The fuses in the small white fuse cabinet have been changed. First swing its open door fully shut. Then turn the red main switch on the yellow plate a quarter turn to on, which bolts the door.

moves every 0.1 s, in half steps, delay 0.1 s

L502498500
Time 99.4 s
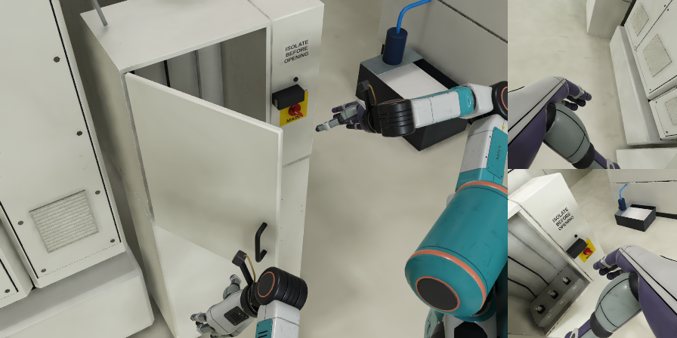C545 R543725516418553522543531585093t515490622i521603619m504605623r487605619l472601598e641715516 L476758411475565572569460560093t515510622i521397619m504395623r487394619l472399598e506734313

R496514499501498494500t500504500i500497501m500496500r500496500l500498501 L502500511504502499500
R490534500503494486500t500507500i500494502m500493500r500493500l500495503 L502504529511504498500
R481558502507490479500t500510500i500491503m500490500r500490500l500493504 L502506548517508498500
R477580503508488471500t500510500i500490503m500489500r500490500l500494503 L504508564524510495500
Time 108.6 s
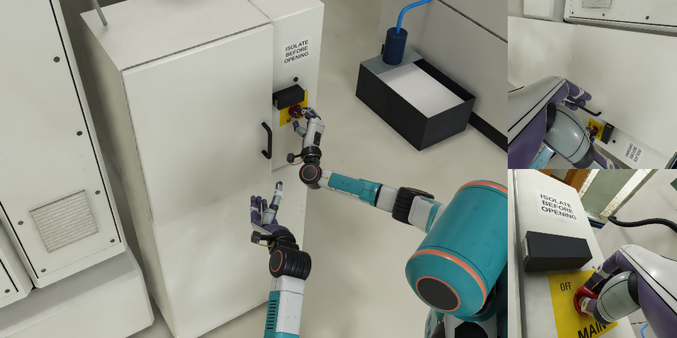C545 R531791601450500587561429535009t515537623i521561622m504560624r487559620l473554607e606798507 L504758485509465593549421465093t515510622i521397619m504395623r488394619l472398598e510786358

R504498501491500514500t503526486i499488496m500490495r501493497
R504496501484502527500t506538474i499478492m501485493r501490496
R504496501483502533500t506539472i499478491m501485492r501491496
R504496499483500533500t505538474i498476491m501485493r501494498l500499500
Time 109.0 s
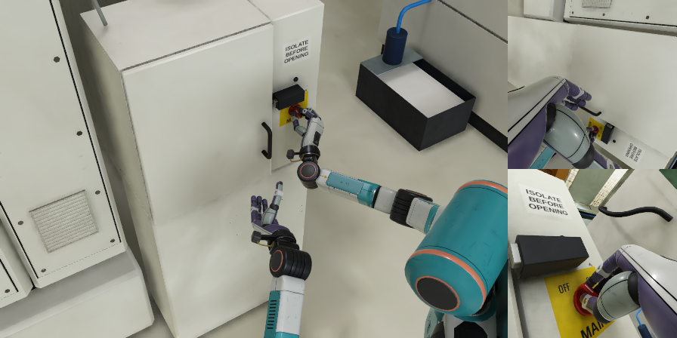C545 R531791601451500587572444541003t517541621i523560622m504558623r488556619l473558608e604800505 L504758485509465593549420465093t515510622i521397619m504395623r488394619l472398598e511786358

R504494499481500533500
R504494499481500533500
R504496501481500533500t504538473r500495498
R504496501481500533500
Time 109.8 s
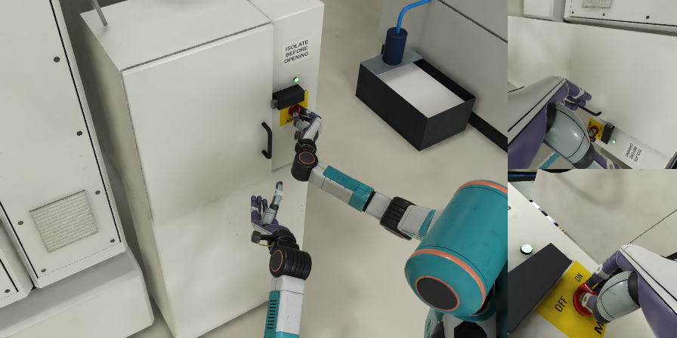C545 R532791602450500587587498550003t518541621i522560622m504557623r487554619l473556607e597804500 L504758485509465593549421465093t515510622i521397619m504395623r488394619l472398598e511786358

R504496501481500531500e457524462
R506496501481500531500e453518461
R506498501481502533500t503538474i498476490e456512468
R506498501483502533500e455506472
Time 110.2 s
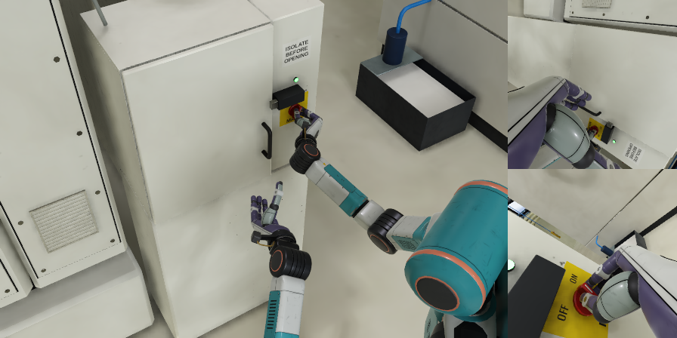C545 R533791602450501587584527548003t517541621i521560622m504557623r487554619l473556607e587809492 L504758485509465593549421465093t515510622i521397619m504395623r488394619l472398598e511786358

R506498501483500533500
R506498501481500533500
R504498501481500531500e461496481
R504500499481500531500t502537474i500475490r500498500
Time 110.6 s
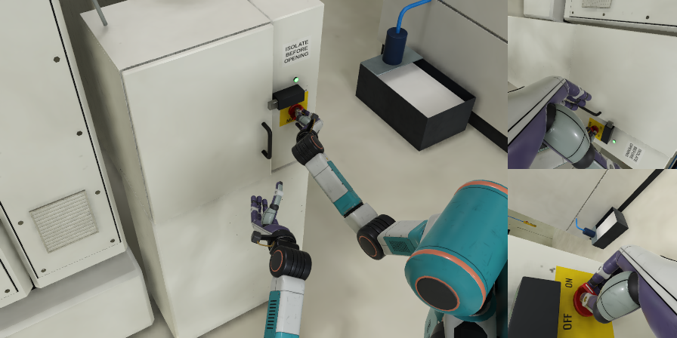C545 R533791602450500587574553542003t517541621i519560622m504557623r488554619l473556607e579808488 L504758485509465593549421465093t515510622i521397619m504395623r488394619l472398598e511786358

R504500499481500533500
R506502501481500531500m501485492r501494498
R504500501489500520500i497478491r502492497
Rt505540473i497480492
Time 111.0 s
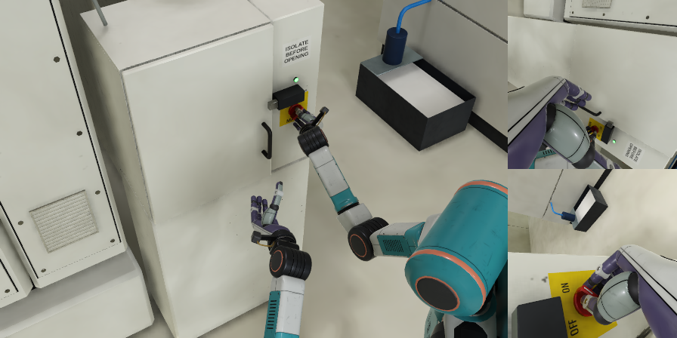C545 R533791602450500587561571535004t515539621i523557622m504557623r487557620l473556607e575807487 L504758485509465593549421465093t515510622i521397619m504395623r488394619l472398598e511786358

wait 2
R502500498t502523489i500490497m500492497r500495498
R503500497t501500500i501499500m500499500r500499500
R504500493t500499500i501500500m500501500r500501500l500501500
R506500489i501501500
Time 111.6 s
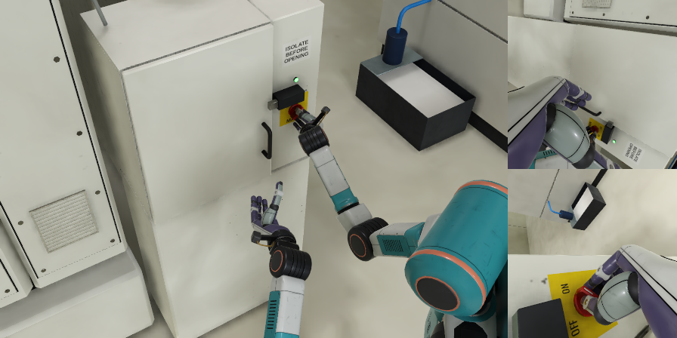C545 R534791602450500587561571535007t515536622i522558622m504558624r488558621l473556607e575808486 L504758485509465593549420465093t515510622i521397619m504395623r488394619l472398598e511786358

R514498474t500501499i501501500m500501499r500501500l500502500
R524498458t500500499i501501500m500501499r500501500l500502500
R536498438t500496500i500505501m500505500r500505500l500505500
R545498426t500492500i499508501m500508500r500507499l500507500
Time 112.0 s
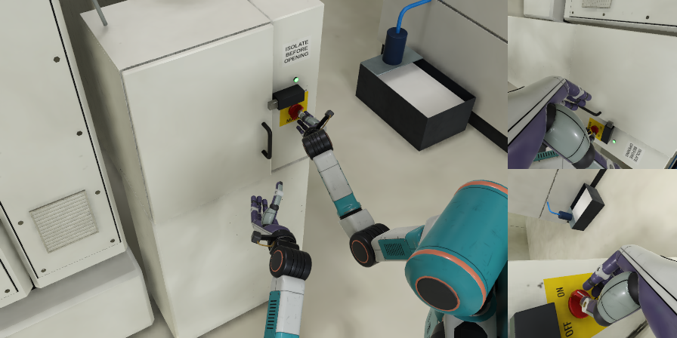C545 R538791595450500587560572535009t515536621i523559622m504560623r488560621l473559607e578813480 L504758485509465593549421465093t515510622i521397619m504395623r488394619l472398598e511786358

R546498422t500490500i499511500m500510500r500507499l500510500
R540498429500502500500t501490500i499512500m500510500r500508499l500510500
R532500448t500489500i499512500m500511500r500510500l501510500e522524464
R522500466t500489500i499511500m500511500r500512500l500513499
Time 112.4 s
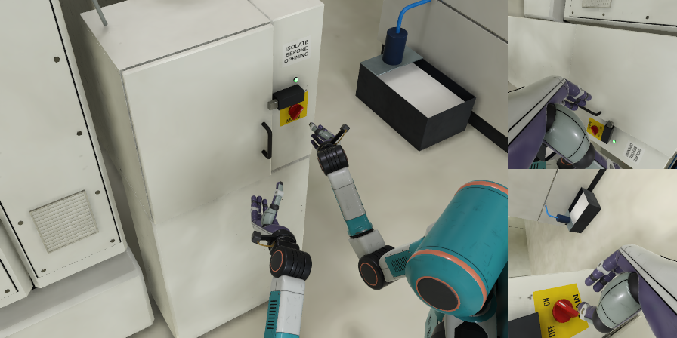C545 R547791579450500587561572534032t515525622i522572623m504572623r488569620l472570608e584821469 L504758485509464593549421465093t515510622i521397619m504395623r488394619l472398598e511786358

R510500482t500489500i500511500m500511500r500513500l500513498
Rt500489501i500511500m500511500r500512500l500510498
Rt500489500i500511499m500510500r500511500l500509497
Ri500506499m500506500l499507498
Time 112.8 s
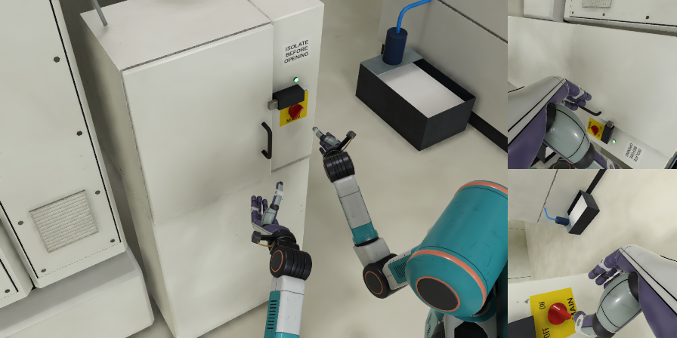C545 R549791576451500587561572534060t515511622i521587623m504586623r488585620l473585606e585822467 L504758485509465593549421465093t515510622i521397619m504395623r488394619l472398598e511786358

R502498500i500502500
Ri500499500l500502499
hold
hold
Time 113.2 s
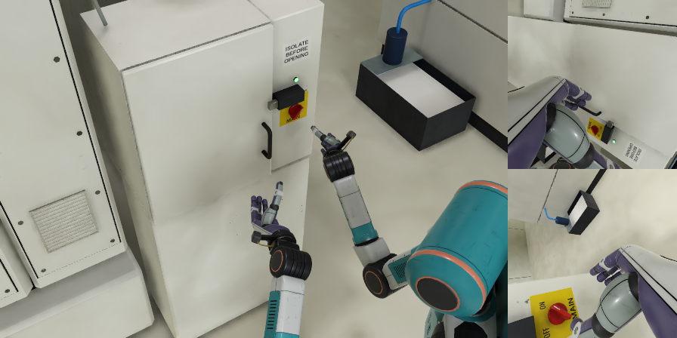C545 R549791576451500587561572534070t515506622i521590623m504590623r488590620l472590604e585822467 L504758485509465593549421465093t515510622i521397619m504395623r488394619l472398598e511786358

hold
hold
hold
hold
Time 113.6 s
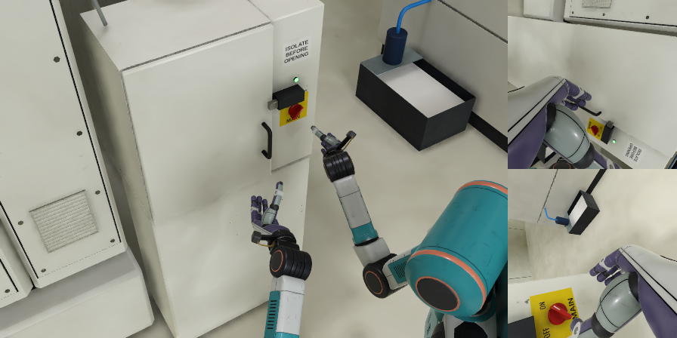C545 R549791576451500587561572534069t515505622i521590622m504590623r488590620l472590603e585822467 L504758485509465593549421465093t515510622i521397619m504395623r488394619l472398598e511786358

hold
hold
hold
hold
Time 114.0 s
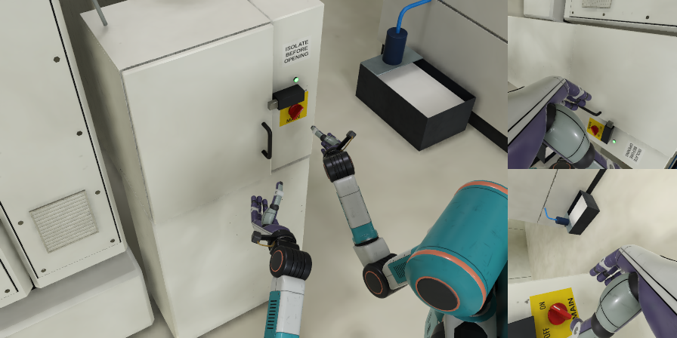C545 R549791576451500587561572534069t515505622i521590622m504590623r488590620l472590603e585822467 L504758485509465593549421465093t515510622i521397619m504395623r488394619l472398598e511786358

done
